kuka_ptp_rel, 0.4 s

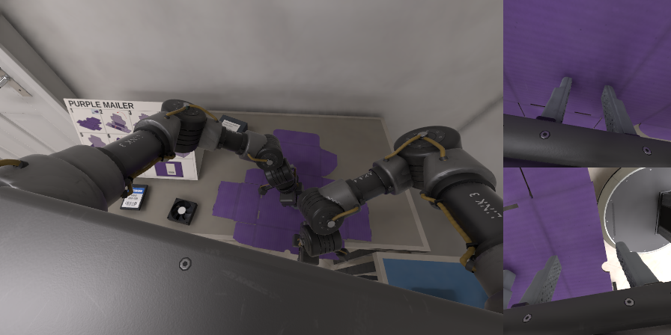R joints 69 5 -127 121 -68 -42 112, 272 -113 840, 8 1 -100, -99 -7 -8, 71. L joints 62 4 -107 81 -40 -18 70, 432 -78 821, 3 -42 -91, 100 7 0, 40. Torso joints 871. Base. Camera 115 16 1550, 49 12 -86, 24 -97 0

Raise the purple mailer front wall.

R: PTP_REL {A1 0.03, A2 0.13, A3 0.06, A4 -0.09, A5 0.14, A6 0.10, A7 -0.30}
L: PTP_REL {A1 -0.23, A2 -0.08, A3 0.10, A4 -0.59, A5 0.07, A6 0.24, A7 -0.43}
